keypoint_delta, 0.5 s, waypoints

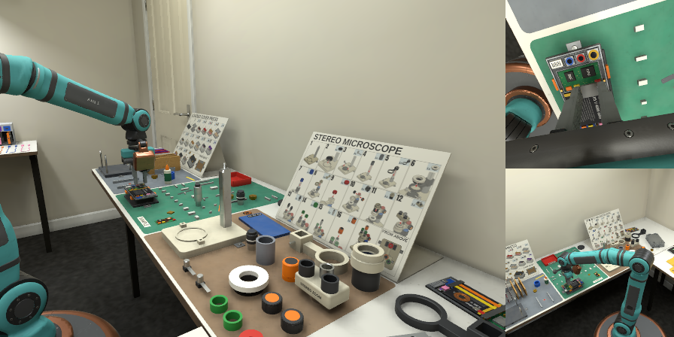R -420 335 1151, 0 100 -1, 85 0 53, 22. Base. Camera 1182, 0 24 97, 100 0 0

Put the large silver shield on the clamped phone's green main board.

R493501517503500501494500498 B500500500
